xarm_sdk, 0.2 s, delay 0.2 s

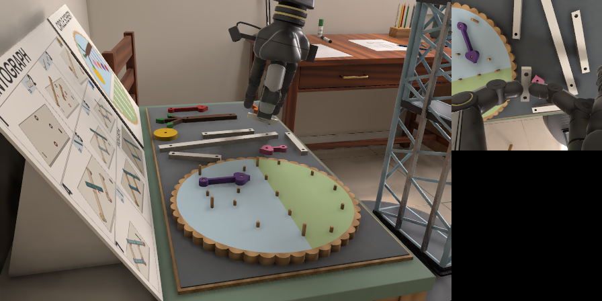R 573 173 851, 25 7 -97, -37 -91 -17, 7, tips 0 -17 158, 30 111 168, 0 13 160, -30 111 168. Camera 882 869 1123, -29 -86 -42, -95 31 2
arm.set_servo_cartesian([573.2, 173.2, 851.4, -170.3, -11.5, -24.1])
arm.set_gripper_position(37)
arm.move_thumb(0.0, -17.4, 157.9)
arm.move_index(30.3, 110.5, 168.1)
arm.move_middle(0.0, 12.6, 160.0)
arm.move_ring(-30.3, 110.6, 168.0)

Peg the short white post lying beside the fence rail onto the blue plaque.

arm.set_servo_cartesian([586.0, 227.3, 834.9, -180.4, -3.0, -8.0])
arm.set_gripper_position(0)
arm.move_thumb(0.0, -15.8, 157.7)
arm.move_middle(0.0, 10.5, 158.6)
arm.move_ring(-30.3, 110.5, 168.1)
